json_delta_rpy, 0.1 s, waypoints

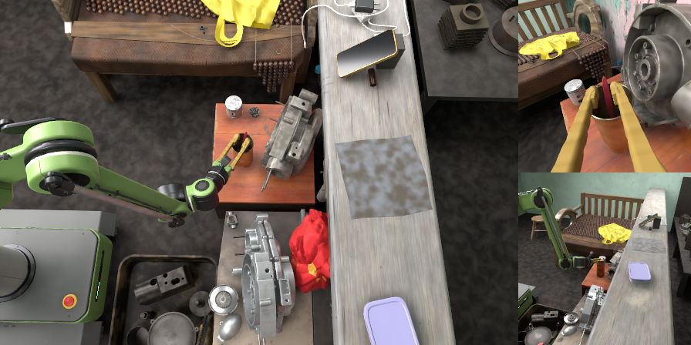R 817 428 439, 39 86 -34, 91 -41 1, 21. Camera 874 -123 1648, 0 34 -94, 100 1 1

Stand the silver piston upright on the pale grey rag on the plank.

{"arm": {"position": {"x": -1.9, "y": -3.2, "z": 10.9}, "rotation": {"roll": -0.2, "pitch": -0.2, "yaw": 0.2}}}
